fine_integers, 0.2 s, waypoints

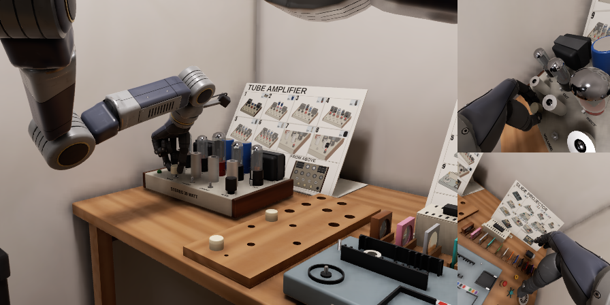R 481 -313 332, 0 0 -100, 100 0 0, 96, tips 15 -12 123, 21 106 124, 4 106 125, -13 107 122, -28 104 102. L 512 452 77, 0 1 -100, -14 -99 -1, 19, tips 15 -30 124, 24 -63 125, 7 -64 125, -10 -43 56, -22 -42 51. Base. Camera -147 -355 342, 71 67 -22, 69 -73 0
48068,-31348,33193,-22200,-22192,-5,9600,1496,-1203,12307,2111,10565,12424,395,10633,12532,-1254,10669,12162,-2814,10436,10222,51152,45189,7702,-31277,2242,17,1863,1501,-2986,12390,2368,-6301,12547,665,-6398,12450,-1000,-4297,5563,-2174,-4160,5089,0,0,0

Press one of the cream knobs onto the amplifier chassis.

48109,-31310,33185,-22191,-22184,-4,9600,1492,-1200,12307,2112,10562,12425,393,10631,12533,-1256,10666,12164,-2815,10434,10224,51133,45185,7494,-31299,2243,37,366,1593,-4009,12099,2288,-5821,12340,606,-5998,12325,-1033,-4242,5571,-2132,-4159,5085,-10,1,0
